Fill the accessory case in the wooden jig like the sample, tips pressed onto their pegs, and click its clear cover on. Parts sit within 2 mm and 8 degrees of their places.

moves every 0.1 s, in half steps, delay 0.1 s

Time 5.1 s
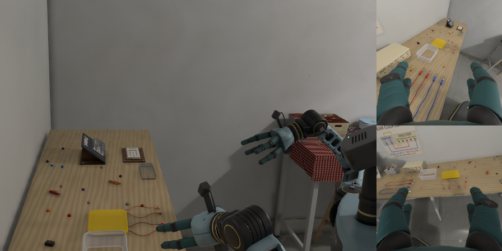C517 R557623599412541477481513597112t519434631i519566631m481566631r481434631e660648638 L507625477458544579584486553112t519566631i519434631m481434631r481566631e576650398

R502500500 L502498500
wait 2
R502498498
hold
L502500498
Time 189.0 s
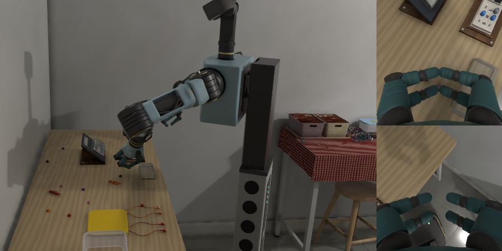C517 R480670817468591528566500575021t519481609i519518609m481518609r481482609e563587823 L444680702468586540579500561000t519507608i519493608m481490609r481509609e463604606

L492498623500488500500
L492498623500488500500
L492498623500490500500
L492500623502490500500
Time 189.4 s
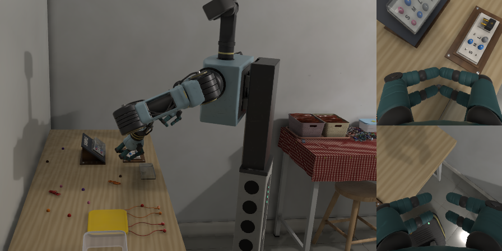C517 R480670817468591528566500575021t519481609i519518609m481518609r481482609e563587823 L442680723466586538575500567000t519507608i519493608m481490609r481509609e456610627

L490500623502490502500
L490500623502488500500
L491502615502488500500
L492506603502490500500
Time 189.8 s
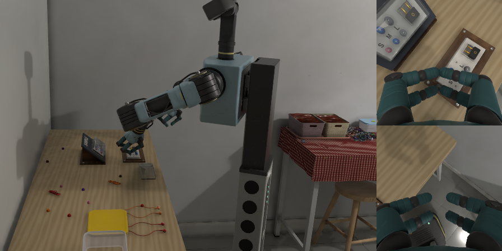C517 R480670817468591528566500575021t519481609i519518609m481518609r481482609e564587823 L440680745463586536570500571000t519507608i519493608m481490609r481509609e456613648

L495508579
L495508550502496502500
L497506524
hold
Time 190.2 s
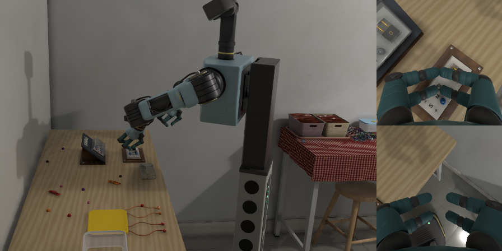C517 R480670817468591528566500575021t519481609i519518609m481518609r481482609e563587823 L439681758462586534567500574000t519507608i519493608m481490609r481509609e460615664

hold
L501500496500500500500
hold
hold
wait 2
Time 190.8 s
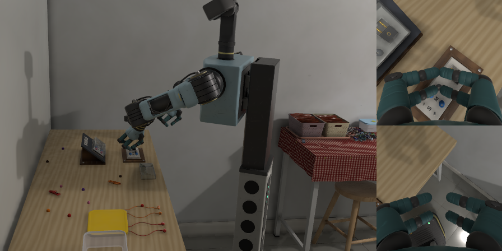C517 R480670817468591528566500575021t519481609i519518609m481518609r481482609e564587823 L439682758461586534567501574000t519507608i519493608m481490609r481509609e461615665

L499498496
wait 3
L500502498
L498506500
L498508500500500498500
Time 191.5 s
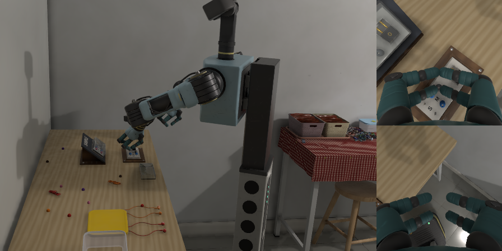C517 R480670817468591528566500575021t519481609i519518609m481518609r481482609e564587823 L438682758461586534567501574000t519507608i519493608m481490609r481509609e461615665

L498510500498500498500
L500512498495500495500
L500516498493500492500
L500520500493500492500
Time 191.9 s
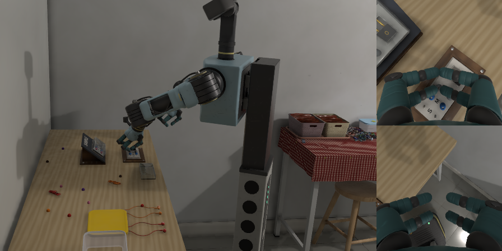C517 R480670817468591528566500575021t519481609i519518609m481518609r481482609e563587823 L438683758463587533567500574000t519507608i519493608m481490609r481509609e461615666

L500520500495500495500
L500516498
L500512498
hold
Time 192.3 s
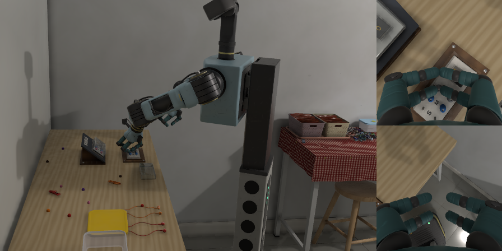C517 R480670817468591528566500575021t519481609i519518609m481518609r481482609e563587823 L438686759466589530567500574000t519507608i519493608m481489609r481509608e462615668

hold
L500502498
L500496498t500502500i500498500m500501500r500501500
L500488498t500508501i500493501m500496501r500505501
L501482496t500511501i500489501m500492501r500509501
L499472487m500492501r500509501
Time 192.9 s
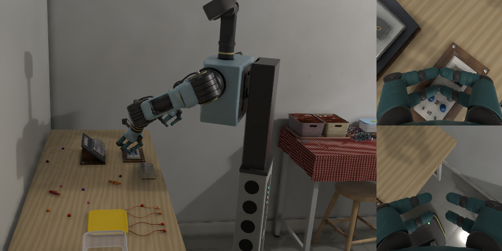C517 R480670817468591528566500575021t519481609i519518609m481518609r481482609e563587823 L438686759466589530567500574002t519509609i519491609m481489608r481510608e462615668

L496466472500498500500t500505500r500506500
L487468436500494500500
L481476398500490498500
L474486363498488498500
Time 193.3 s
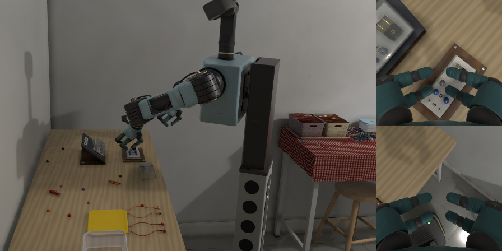C517 R480670817468591528566500575021t519481609i519518609m481518609r481482609e564587823 L437681755466589530566500575020t519518609i519482609m481482609r481519609e459613664

L471494342498486498500
L469500334498484498500
L467500329498484498500
L467502329497484497500
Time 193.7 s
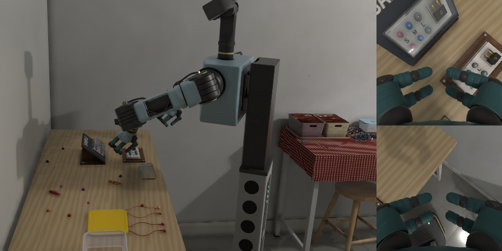C517 R480670817468591528566500575021t519481609i519518609m481518609r481482609e564587823 L433679731464589528561500580020t519518609i519482609m481481610r481519609e455612641

L467500329497484497500
L467502329497484497500
L468500327498484498500
L468502327498484498500
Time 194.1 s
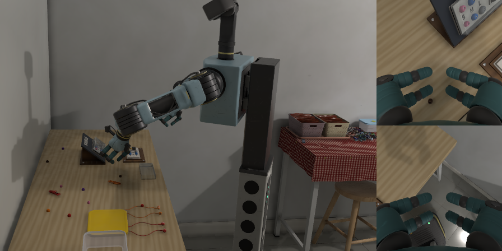C517 R480670817468591527566500575021t519481609i519518609m481518609r481482609e564587823 L427679703463590524553500585021t519518609i519482609m481481610r481519609e458608617

L468502327498484498500
L467502329497484497500
L467500329498484498500
L469502332498484498500
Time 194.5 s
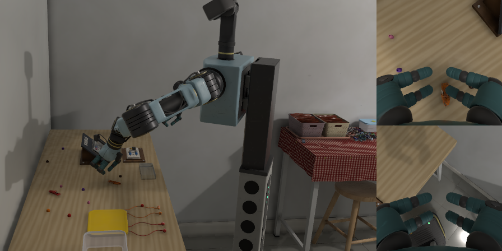C517 R480670817468591528566500575021t519481609i519518609m481518609r481482609e564587823 L422679674462590520545500589021t519518609i519482609m481481610r481519609e469601597

L469506332498484500500
L471514340498486500500
L474520355498486500500
L481520391
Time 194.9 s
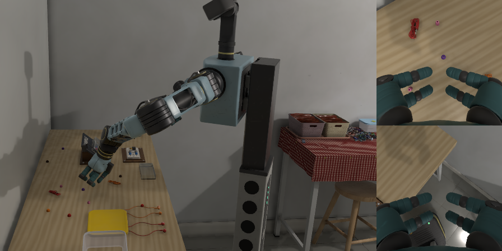C517 R480670817468591528566500575021t519481609i519518609m481518609r481482609e564587823 L417680647461591516537500593021t519518609i519482609m481481610r481519609e481594585

L489518430
L495512466498496500500
hold
hold
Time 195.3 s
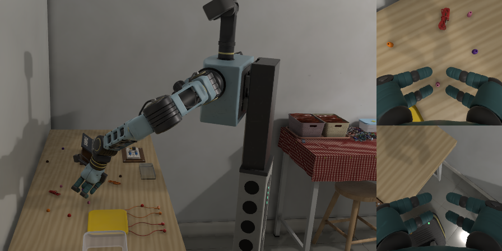C517 R480670817468591528566500575021t519481609i519518609m481518609r481482609e563587823 L415684632461591514533500594021t519518609i519482609m481481610r481519609e485592582

L502498498500500500500
hold
hold
hold
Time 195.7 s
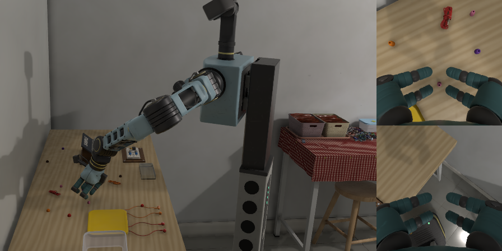C517 R480670817468591528566500575021t519481609i519518609m481518609r481482609e563587823 L415684631461591513533500594021t519518609i519482609m481481610r481519609e485592582

L500510502
L500520502
L500530502
L502530500
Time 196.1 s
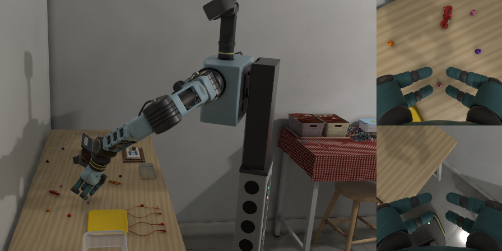C517 R480670817468591528566500575021t519481609i519518609m481518609r481482609e563587823 L415685631461591513533500594021t519518609i519482609m481481610r481519609e485593583

L502526500
L502516498
L502508500
hold
